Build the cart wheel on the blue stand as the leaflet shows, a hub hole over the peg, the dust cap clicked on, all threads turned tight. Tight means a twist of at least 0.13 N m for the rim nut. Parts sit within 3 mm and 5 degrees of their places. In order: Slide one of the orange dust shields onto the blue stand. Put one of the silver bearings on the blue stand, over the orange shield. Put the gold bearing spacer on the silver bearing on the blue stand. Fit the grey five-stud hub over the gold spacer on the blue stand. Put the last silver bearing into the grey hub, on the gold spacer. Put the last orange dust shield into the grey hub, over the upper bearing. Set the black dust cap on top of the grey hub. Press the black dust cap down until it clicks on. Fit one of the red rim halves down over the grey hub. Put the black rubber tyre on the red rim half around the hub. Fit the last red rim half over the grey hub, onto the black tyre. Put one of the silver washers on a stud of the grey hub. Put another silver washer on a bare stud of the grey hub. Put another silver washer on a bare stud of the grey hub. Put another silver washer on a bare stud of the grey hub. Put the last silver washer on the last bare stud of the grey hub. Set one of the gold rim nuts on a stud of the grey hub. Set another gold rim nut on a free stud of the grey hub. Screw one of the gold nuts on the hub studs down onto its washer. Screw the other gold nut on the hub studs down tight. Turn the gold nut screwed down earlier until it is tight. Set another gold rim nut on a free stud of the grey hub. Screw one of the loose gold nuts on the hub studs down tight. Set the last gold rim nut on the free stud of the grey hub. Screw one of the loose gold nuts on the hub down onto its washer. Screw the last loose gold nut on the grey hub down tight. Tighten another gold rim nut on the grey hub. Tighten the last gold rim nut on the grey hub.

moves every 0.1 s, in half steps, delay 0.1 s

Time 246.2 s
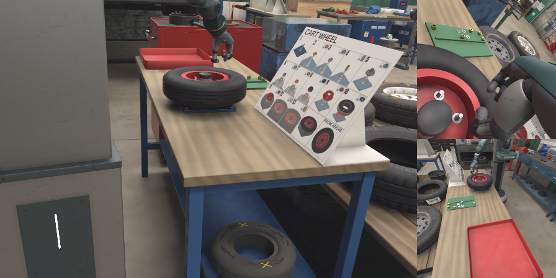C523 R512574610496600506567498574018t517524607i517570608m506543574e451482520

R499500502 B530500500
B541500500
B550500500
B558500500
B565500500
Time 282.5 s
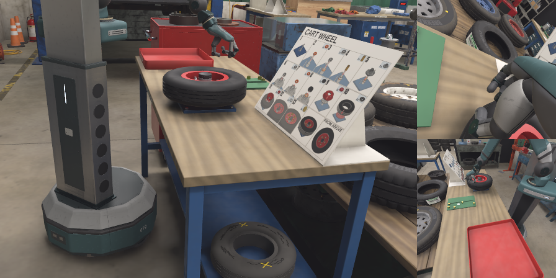C523 R520580658501600499597499475018t517524607i517570608m506544574e435461677

R558540596501480498500
R558542596501482498500
R559544595501482498500
R558548594501482498500
R556552590500484500500
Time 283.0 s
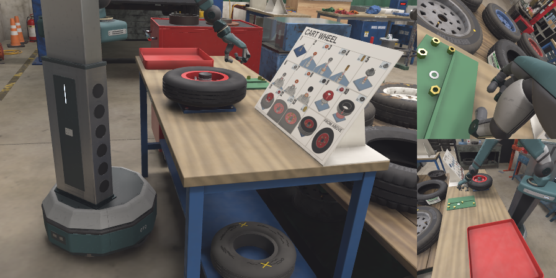C523 R535591681501600500600499491018t517524607i517570608m506544574e447473686

R553554584500484500500
R546552576501486498500
R533544558500490497500
R521534538
R510518519501498498500
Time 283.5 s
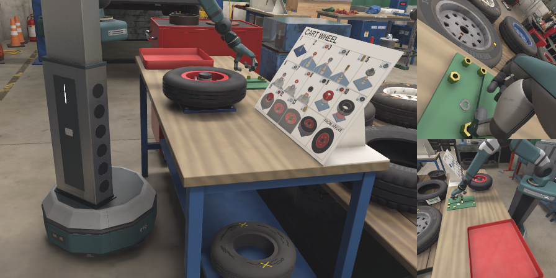C523 R545602697501600500600499502018t517524607i517570608m506544574e455485692

hold
hold
hold
R498526499
R497550497
R497556497
